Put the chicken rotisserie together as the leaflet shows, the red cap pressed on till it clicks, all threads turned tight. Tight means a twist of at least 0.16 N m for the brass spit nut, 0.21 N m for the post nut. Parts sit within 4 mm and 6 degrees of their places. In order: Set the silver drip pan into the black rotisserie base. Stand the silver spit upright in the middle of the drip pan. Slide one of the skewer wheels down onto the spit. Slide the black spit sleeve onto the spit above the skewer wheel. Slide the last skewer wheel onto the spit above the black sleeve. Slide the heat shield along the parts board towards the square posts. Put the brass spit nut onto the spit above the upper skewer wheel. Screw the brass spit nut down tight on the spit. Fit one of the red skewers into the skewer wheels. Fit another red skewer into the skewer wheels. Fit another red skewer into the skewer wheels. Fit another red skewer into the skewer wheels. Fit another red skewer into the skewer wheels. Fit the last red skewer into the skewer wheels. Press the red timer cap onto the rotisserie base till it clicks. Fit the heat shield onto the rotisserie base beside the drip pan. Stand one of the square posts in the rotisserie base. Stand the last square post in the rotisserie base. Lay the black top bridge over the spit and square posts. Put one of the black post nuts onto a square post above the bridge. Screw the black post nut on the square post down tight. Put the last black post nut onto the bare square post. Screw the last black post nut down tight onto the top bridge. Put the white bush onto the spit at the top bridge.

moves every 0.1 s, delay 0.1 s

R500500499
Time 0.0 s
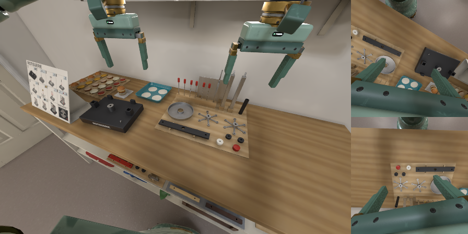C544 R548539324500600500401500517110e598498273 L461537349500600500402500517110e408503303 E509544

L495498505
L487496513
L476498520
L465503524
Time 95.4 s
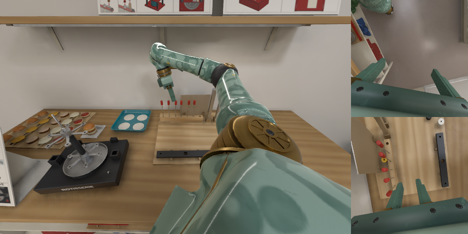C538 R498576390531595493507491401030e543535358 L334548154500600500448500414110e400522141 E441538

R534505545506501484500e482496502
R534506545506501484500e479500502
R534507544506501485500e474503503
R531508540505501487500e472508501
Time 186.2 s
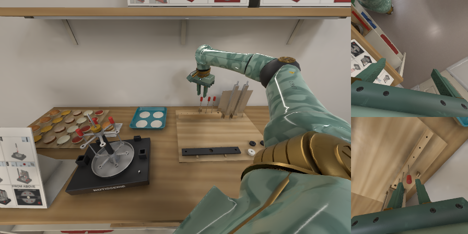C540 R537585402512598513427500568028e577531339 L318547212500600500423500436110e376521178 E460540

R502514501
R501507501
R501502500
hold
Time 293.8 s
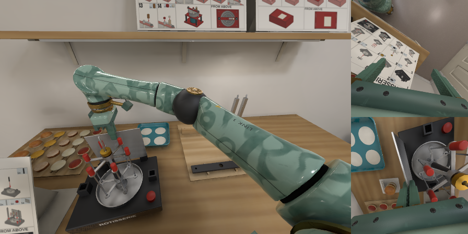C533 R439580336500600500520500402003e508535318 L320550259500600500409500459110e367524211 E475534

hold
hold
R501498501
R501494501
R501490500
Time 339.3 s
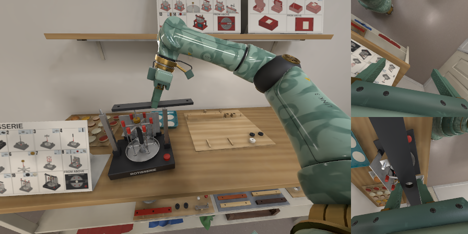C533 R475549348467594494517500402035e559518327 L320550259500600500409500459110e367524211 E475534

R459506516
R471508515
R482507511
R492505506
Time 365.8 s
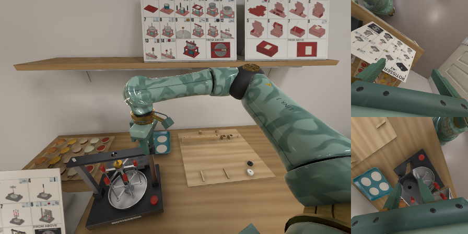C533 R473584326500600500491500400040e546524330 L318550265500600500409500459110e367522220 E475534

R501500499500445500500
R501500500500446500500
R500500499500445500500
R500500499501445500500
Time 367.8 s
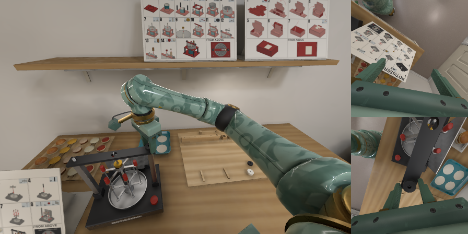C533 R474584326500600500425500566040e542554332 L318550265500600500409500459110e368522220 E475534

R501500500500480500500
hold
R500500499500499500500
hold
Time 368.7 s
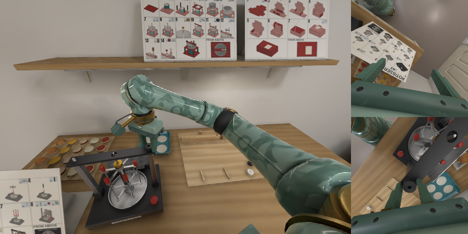C533 R474584326500600500411500545029e541557331 L318549265500600500409500459110e367522220 E475534

hold
R500499500500502500500
R500499500500513500500
R500499499500527500500
R500499499500540500500e504491502
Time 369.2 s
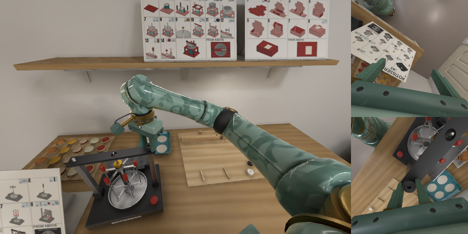C533 R474584326500600499415501552029e541556331 L318549265500600500409500459110e367522220 E475534

R500499499500548500500
R500499499500552500500
R500499499500553500500
R501499500500553500500
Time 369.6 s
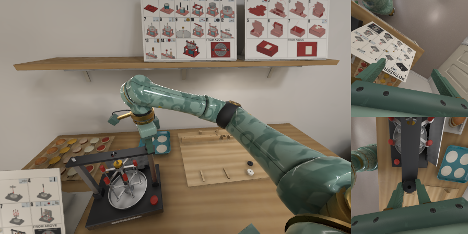C533 R473584326500600499466501594029e543550332 L318549265500600500409500459110e367522220 E475534

R501499500500553500500
R500499499500553500500e503484500
R500499499500554500500
R500499499500554500500
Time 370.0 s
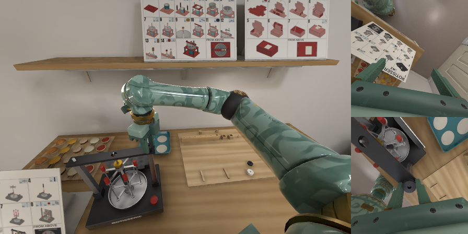C533 R473584326500600499543501590029e545542333 L317550265500600500409500459110e367522220 E475534

R500499499500553500500
R500499500500553500500
R500499500500553500500
R500499500499553500500
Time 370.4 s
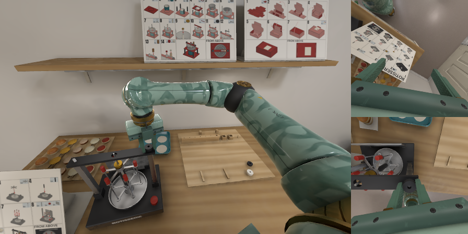C533 R473585326500600500595500532029e546534332 L317550265500600500409500459110e367523219 E475534

R500499500500553500500
R500499500500554500500
R500500500500554500500
R500500500500553500500
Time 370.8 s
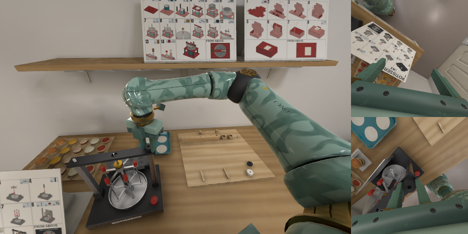C533 R473585326500600500589500454029e546526331 L317550265500600500409500459110e367523220 E475534

R500500500500553500500
R500500500500553500500
R500500500500553500500
R501500500500553500500
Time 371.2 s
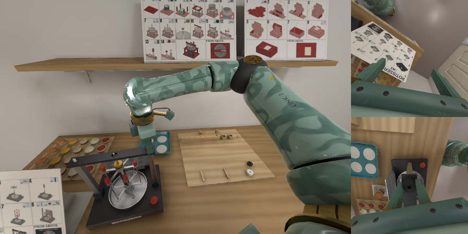C533 R473585326500600500530500405029e545518329 L317550265500600500409500459110e367523220 E475534

R501500500500553500500
R500500500500553500500
R500500500500554500500e494478487
R501500499500554501500e496483489
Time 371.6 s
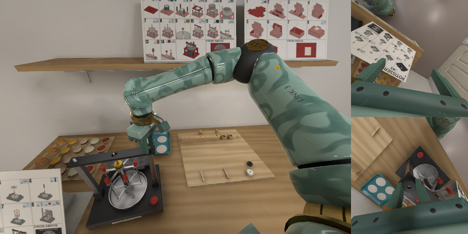C533 R473585326500600500453500412029e543510325 L317550265500600500409500459110e367523220 E475534

R501500500500553501500e500494496
R500500500499553500500e500499500
R500500500499553500500e500501501
R500500499500553500500e501500500
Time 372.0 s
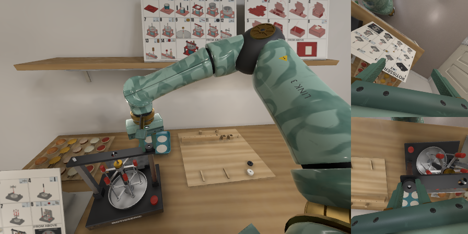C533 R474585326501600500404501472029e541504322 L318550265500600500409500459110e367522220 E475534

R501500499500554501500e502500500
R501500499500554501500
R500500500500552500500
R500500499500544500500
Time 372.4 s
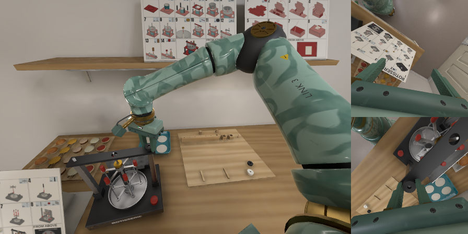C533 R474585326500600500413500549029e541503321 L318550265500600500409500459110e367522220 E475534

R500500499500534500500
R500500500500520500500
hold
hold
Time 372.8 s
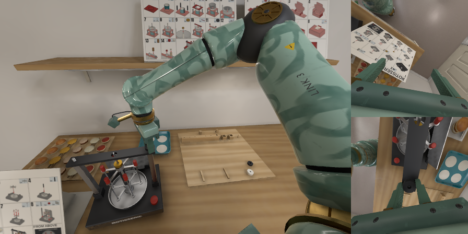C533 R474585326501600500448501586029e538498317 L318550265500600500409500459110e367522220 E475534

R501500500500500500511
hold
hold
hold
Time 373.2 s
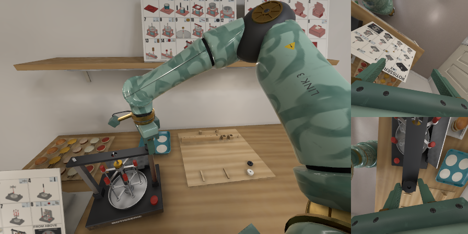C533 R474585326501600500449501586040e538498317 L318550265500600500409500459110e367522220 E475534

R500499499500497500500
R500499499500486500500
R500500500500472501500
R500500500500459501500
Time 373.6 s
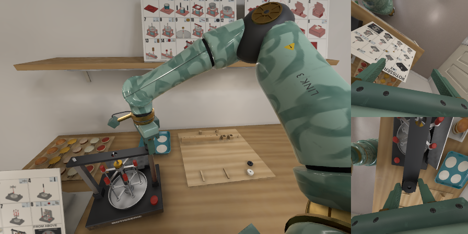C533 R474585326501600500442501581040e539498318 L318550265500600500409500459110e368522220 E475534

R501500500500450500500
R501500500500445500500
R500500500500445500500
R500500500501445500500
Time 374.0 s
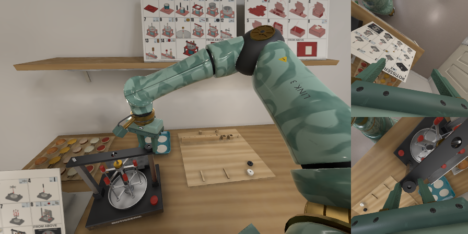C533 R474585326500600499403500524040e542506323 L318550265500600500409500459110e367522220 E475534

R500500500501445500500
R500500500500445500500
R500500499500445500500
R500500500500444500500
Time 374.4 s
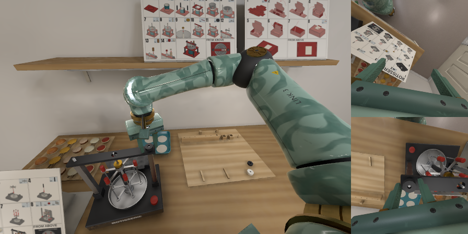C533 R473585326500600500416500446040e545515328 L318550265500600500409500459110e367522220 E475534

R500499500500444500500
R500500499500445500500
R500500499500445500500
R501500499500445500500
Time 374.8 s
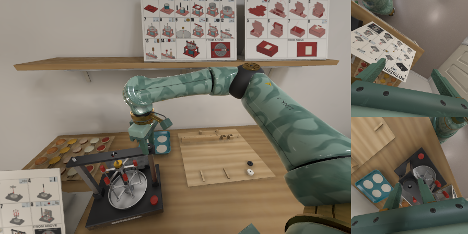C533 R473584326500600500484500401040e546524331 L318550265500600500409500459110e367522220 E475534

R501500499500445500500
R500500499500445500500
R500500499500445500500
R500500499501445501500e498523502
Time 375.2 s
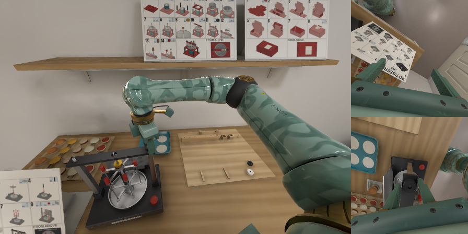C533 R473584326500600499561500421040e546533332 L318550265500600500409500459110e367522220 E475534

R501500499500444501500
R501500500500444500500
R501500500501445500500
R500500499501445500500e495522499
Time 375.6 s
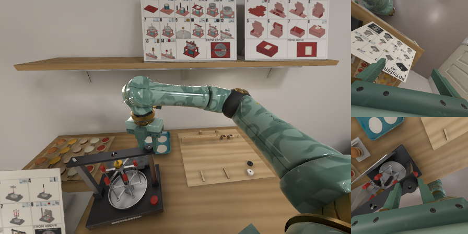C533 R473585326499600499600501492040e545542333 L318550265500600500409500459110e367522220 E475534

R500499499500445500500
R501500500500445500500
R501500500500445500500e498511499
R501500500500444500500e500504500
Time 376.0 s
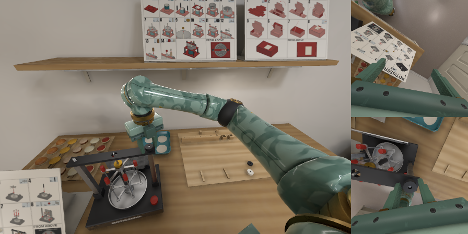C533 R473585326500600499574501567040e543550332 L318550265500600500409500459110e367522220 E475534

R501499500500444500500e500501500
R501499500500445501500e501499500
R500500499500447501500e501498500
R500500500500454500500
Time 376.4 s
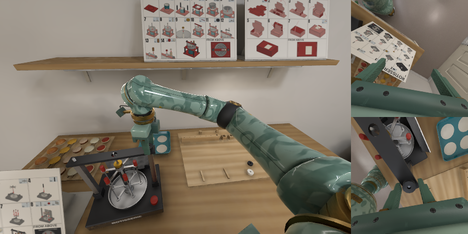C533 R474584326500600499500501600040e543551332 L318550265500600500409500459110e368522220 E475534

R500499500500464500500
R500500500500480500500
R501500499500493500500
hold
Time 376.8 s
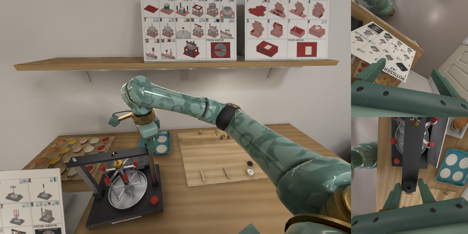C533 R474585326500600499450501586040e542553332 L318550265500600500409500459110e367522220 E475534

hold
R500500500
hold
R500500500500500500460
hold
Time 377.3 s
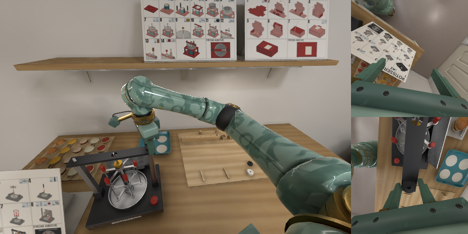C533 R474585326500600499449501586040e542553332 L318550265500600500409500459110e367522220 E475534

hold
hold
R501499499500508500500
R501499499500521500500
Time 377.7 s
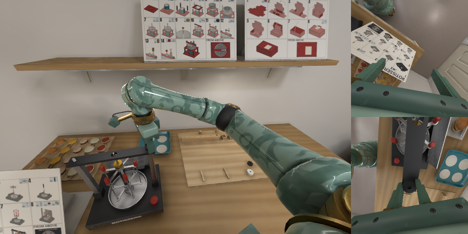C533 R474585326500600499450501587029e542553332 L318550265500600500409500459110e367522220 E475534

R500499499500534500500
R500499499500546500500
R500499499500553500500
R500499499500555500500
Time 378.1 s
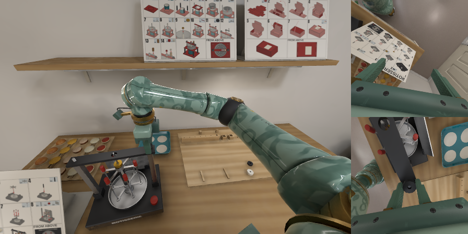C533 R473585326500600500504500600029e544548333 L318550265500600500409500459110e367522220 E475534

R500499499500555500500
R500499499499555500500
R500499499499555500500e502482499
R500499499499555500500
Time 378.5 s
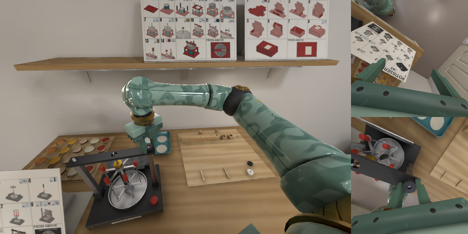C533 R473585326500600500576500565029e545539333 L318550265500600500409500459110e367522220 E475534

R500499499500555500500
R500499499500555500500
R500499500499555500500
R500499500499555500500
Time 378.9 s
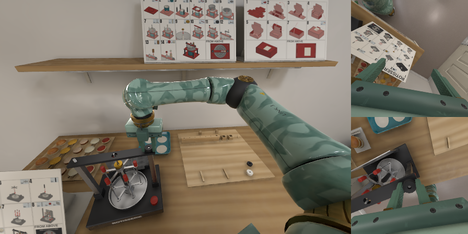C533 R473586326500600500599500489029e546532332 L317551265500600500409500459110e367523219 E475534

R500499500500555500500
R500499500500555500500
R500499500500555500500
R500499500500555500500
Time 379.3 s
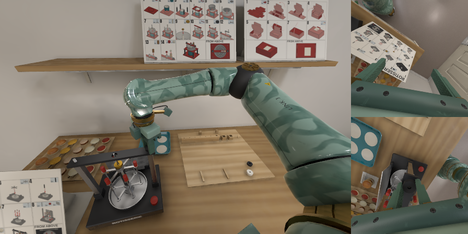C533 R473586326500600500559500420029e546523330 L317551265500600500409500459110e367523219 E475534

R500499500500554500500
R500499500500555500500
R500499500499555500500
R501499500499555500500
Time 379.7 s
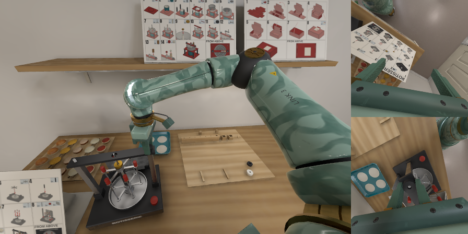C533 R473586326500600500482500402029e544515328 L317551265500600500409500459110e367523219 E475534

R501499499500555500500e494479487
R501499499500555500500
R501499500500555500500e498491494
R500500500499555500500e500499500
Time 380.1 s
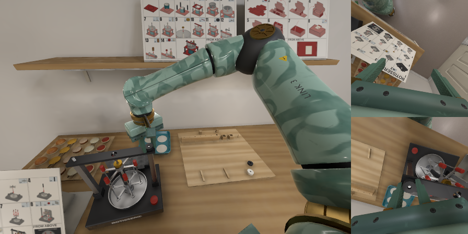C533 R474585326500600500416500446029e542505322 L318549265500600500409500459110e368522220 E475534

R501500500499555500500e501501501
R501500499500555500500e501500500
R501500499500550500500
R500500499500542500500
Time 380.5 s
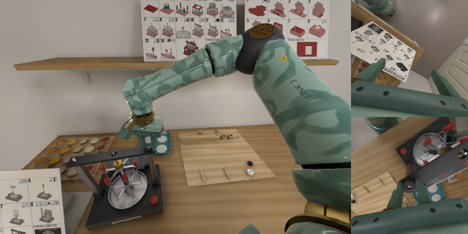C533 R474585326500600500403501524029e541504322 L318550265500600500409500459110e367522220 E475534

R500500500500533500500
R501500500500527500500
R500500500500522500500
R500499500500518500500
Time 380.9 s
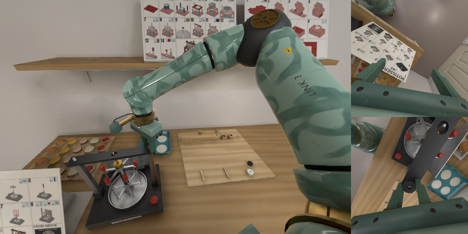C533 R474585326500600500424500565029e539500319 L318550265500600500409500459110e367522220 E475534

R500499500500513500500
hold
hold
R500499500500506500500
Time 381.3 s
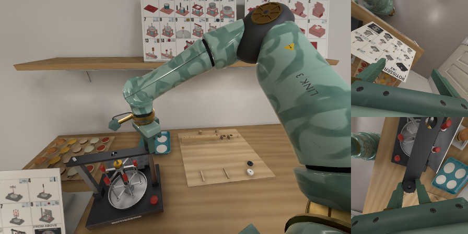C533 R474585326500600500434501575029e538498317 L318550265500600500409500459110e367522220 E475534

R500499500500511500500
R500499499500513500500
R500499499500513500500
R500500500500508500500
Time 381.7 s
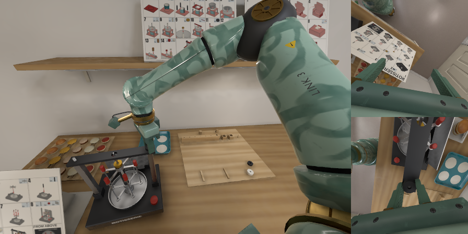C533 R474585326500600499446501584028e537497316 L318550265500600500409500459110e367522220 E475534

hold
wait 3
R501500499
hold
hold
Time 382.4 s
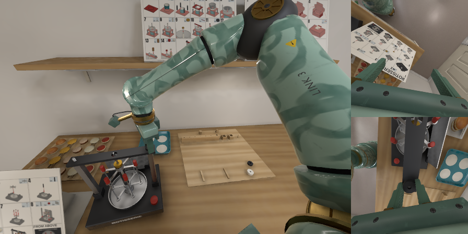C533 R474585326500600499450501587028e537496316 L318550265500600500409500459110e367522220 E475534

hold
R501500500500506500500
R501500500500511500500
R501500500500513500500
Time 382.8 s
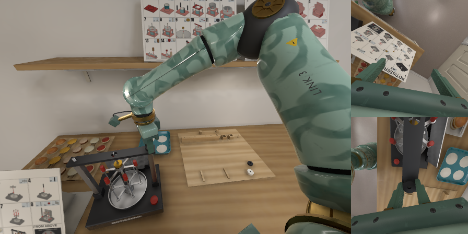C533 R474585326500600499455501590027e537496315 L318550265500600500409500459110e367522220 E475534

R500500499500512500500
R500500499500508500500
R500500500500504500500
hold
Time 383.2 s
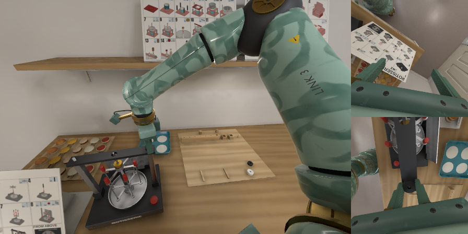C533 R474585326500600500466500594027e536494314 L318550265500600500409500459110e367522220 E475534

hold
R500500500500500500500
R500500500500499500513
R500500500500499500500
hold
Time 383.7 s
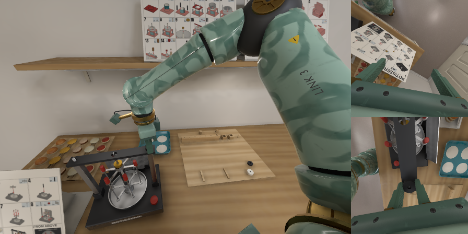C533 R474585326500600499466501594028e536494314 L318550265500600500409500459110e367522220 E475534

R501500499
R501500499500498500500
R501498500500491500500
R500496500500484500500
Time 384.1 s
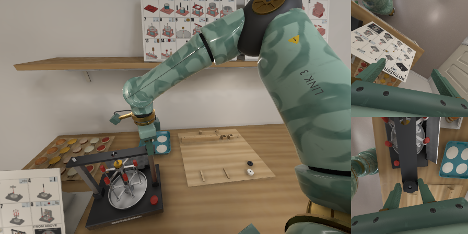C533 R474585326500600500465500594040e536494314 L318550265500600500409500459110e367522220 E475534

R500495500500479500500
R501495500500476500500
R501494499500475500500
R500494500500475500500
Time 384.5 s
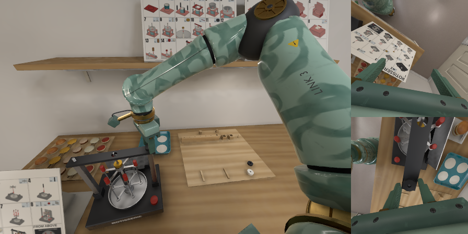C533 R474583326500600500439501579040e539497317 L318550265500600500409500459110e367522220 E475534

R500495500500475500500
R500495500500476500500
R500494499500476500500e508513510
R501494499500475500500e509515511
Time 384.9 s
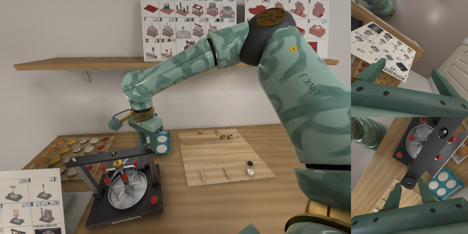C533 R474581326500600500414501552040e541500319 L318550265500600500409500459110e367522220 E475534

R501494500500475501500
R502494501500476500500
R507493502500480500500
R516493505500486500500
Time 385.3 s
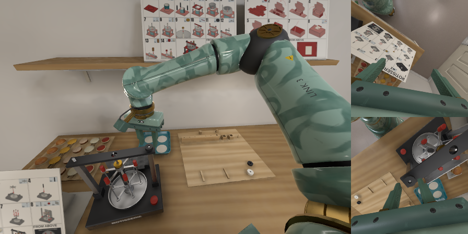C533 R474578326500600500401500517040e544505323 L318550265500600500409500459110e367522220 E475534

R531494510500496500500
R544497513500505500500
R551503514500510500500
R553509514500513500500
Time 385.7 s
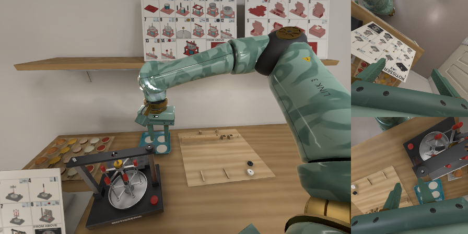C533 R486576330500600500400500508040e557506323 L318550265500600500409500459110e368522220 E475534

R552514513500514499500
R551517511500514499500
R551519511500513499500e546523493
R551521511500513499510e545530492
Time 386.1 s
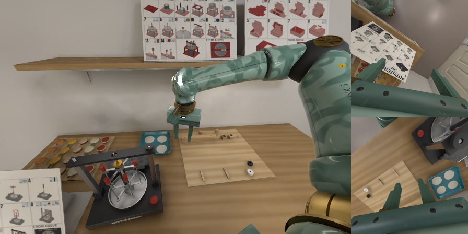C533 R508582336500600500404500527040e578510321 L318550265500600500409500459110e367522220 E475534

R551524511500514499500e544534489
R550525510500514500500e541534485
R549526510500514500500e538530481
R548526509500514499500e535531479
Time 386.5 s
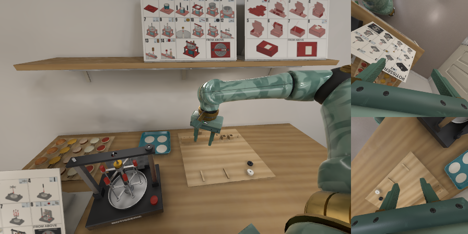C533 R530591340499600500411499545050e597524316 L318550265500600500409500459110e367522220 E475534

R548527509500513499500
R548528510500513499500
R548528510500513499500
R547528509500513499500
